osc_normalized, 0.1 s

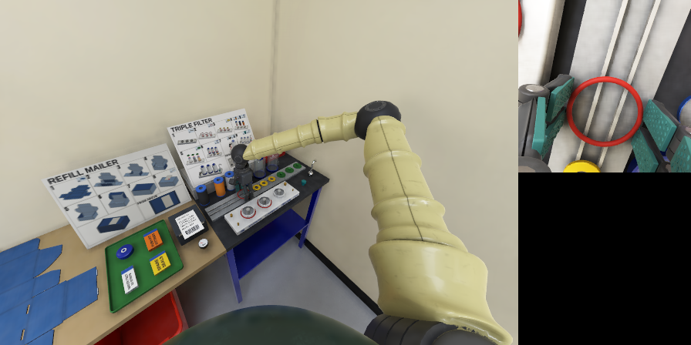R 749 -127 833, 0 0 -100, 93 36 0, 69. Base. Head -16 39. Camera 133 -25 1465, 75 -22 -63, -28 -96 0

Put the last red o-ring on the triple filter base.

[0.000, 0.000, 0.000, 0.000, 0.000, 0.000, -0.18, 0.000, 0.000, 0.000, 0.000, 0.000]
